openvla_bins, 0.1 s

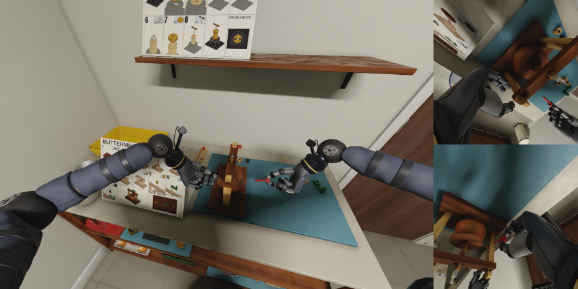R 203 137 558, -93 16 33, 29 88 38, 3, tips 15 35 124, 16 60 125, 6 45 62, -10 43 56, -22 41 51. L -14 127 533, 92 39 6, 28 -55 -79, 30, tips 15 -24 124, 24 -69 125, 6 -69 125, -10 -40 66, -21 -39 59. Base. Camera 650, 0 -78 -63

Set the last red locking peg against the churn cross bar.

117 129 122 129 121 140 0 128 128 128 128 128 128 128 128 128 128 128 128 128 128 128 132 129 127 128 128 128 80 128 128 128 128 128 128 128 128 128 128 128 128 128 128 128 128 128 128
